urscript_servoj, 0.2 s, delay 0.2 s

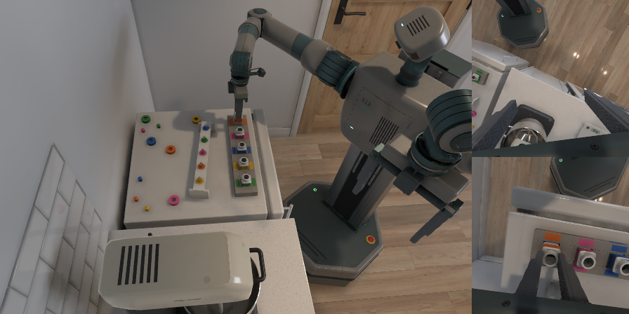R joints 124 99 -119 140 -90 97 -105, 321 -468 938, 0 0 -100, 54 84 0, 27. L joints 146 32 -114 81 -46 106 -135, 538 234 1351, 0 0 -100, 0 100 0, 128. Torso joints 675. Base. Camera 993 278 1940, -41 -45 -79, -77 64 3
servoj([2.1703, 1.7234, -2.0748, 2.4385, -1.5625, 1.6918, -1.8332]) # right
rq_move(201) # right
servoj([2.5449, 0.5623, -1.9933, 1.4153, -0.8073, 1.8526, -2.3552]) # left
rq_move(0) # left
set_torso([0.675])
set_base([0.000, 0.000, 0.0000])

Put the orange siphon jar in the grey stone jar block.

servoj([2.1458, 1.7265, -2.0958, 2.4388, -1.5966, 1.6614, -1.8372]) # right
rq_move(221) # right
set_base([0.000, 0.000, 0.0003])
